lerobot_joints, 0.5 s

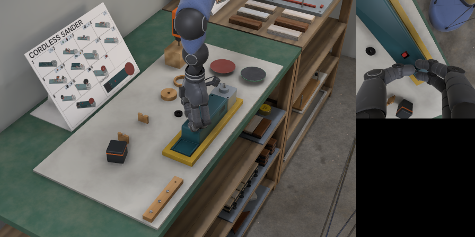R joints 92 26 -124 110 -59 -9 48, 639 -93 95, 0 0 -100, -56 83 0, 0, tips 0 -13 159, 15 8 159, -15 11 160. Torso joints 926. Base. Camera 438 1167 1158, 15 -76 -63, -98 -19 0
{"j1.pos": 92.1, "j2.pos": 25.7, "j3.pos": -123.5, "j4.pos": 110.2, "j5.pos": -58.6, "j6.pos": -9.3, "j7.pos": 47.5, "grip.pos": 0, "thumb_x.pos": 0.0, "thumb_y.pos": -12.8, "thumb_z.pos": 158.6, "index_x.pos": 15.2, "index_y.pos": 8.1, "index_z.pos": 159.5, "middle_x.pos": -15.2, "middle_y.pos": 10.9, "middle_z.pos": 160.3, "t1.pos": 926.2, "forward.pos": 0.0, "left.pos": 0.0, "turn_left.pos": 0.0}

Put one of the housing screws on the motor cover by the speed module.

{"j1.pos": 92.2, "j2.pos": 25.7, "j3.pos": -123.4, "j4.pos": 110.4, "j5.pos": -58.8, "j6.pos": -9.2, "j7.pos": 47.8, "grip.pos": 0, "thumb_x.pos": 0.0, "thumb_y.pos": -10.8, "thumb_z.pos": 157.6, "index_x.pos": 15.2, "index_y.pos": 8.2, "index_z.pos": 159.4, "middle_x.pos": -15.2, "middle_y.pos": 7.1, "middle_z.pos": 158.9, "t1.pos": 925.9, "forward.pos": 0.0, "left.pos": 0.0, "turn_left.pos": 0.0}
